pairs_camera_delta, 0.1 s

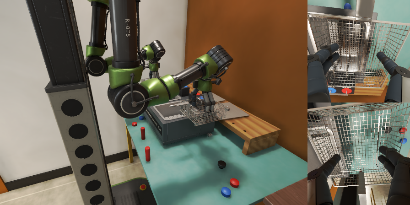R 209 23 726, 3 90 43, 34 39 -85, 86, tips 0 -51 147, 12 52 147, -12 52 147. L 0 -127 1071, 2 90 44, -34 -41 85, 85, tips 0 51 146, 12 -52 147, -12 -52 147. Base. Camera 1321, -3 -90 -43

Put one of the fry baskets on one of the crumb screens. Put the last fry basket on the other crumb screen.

R: position x=-52 y=-24 z=+30 rotation rx=+0.4 ry=-0.1 rz=+0.2 grip=+40 thumb thumb_x=+0 thumb_y=-34 thumb_z=-11 index index_x=+0 index_y=+31 index_z=-11 middle middle_x=+0 middle_y=+31 middle_z=-11 | L: position x=+27 y=+25 z=-36 rotation rx=-0.6 ry=+0.1 rz=-0.1 grip=+41 thumb thumb_x=+0 thumb_y=+35 thumb_z=-11 index index_x=+0 index_y=-31 index_z=-10 middle middle_x=+0 middle_y=-32 middle_z=-11 | base forward=+0 left=+0 turn_left=+0.0
